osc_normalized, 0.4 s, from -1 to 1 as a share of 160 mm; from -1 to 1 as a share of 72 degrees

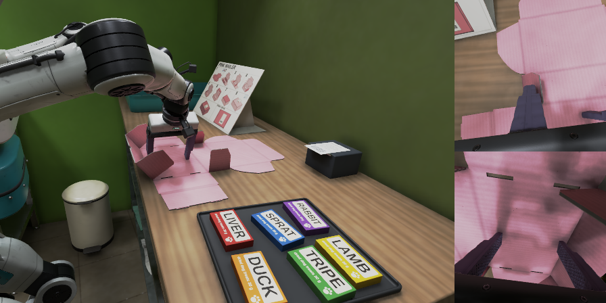R 502 -35 19, 6 47 -88, -99 13 0, 104. L 628 61 67, 43 -2 -90, -11 -99 -4, 0. Base. Camera 224 -789 358, 51 78 -37, 85 -53 5

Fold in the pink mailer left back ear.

[0.000, 0.000, 0.000, 0.000, 0.000, 0.000, -0.63, -0.025, -0.163, -0.169, -0.008, -0.039, 0.003, 1.00, 0.000, 0.000, 0.000]
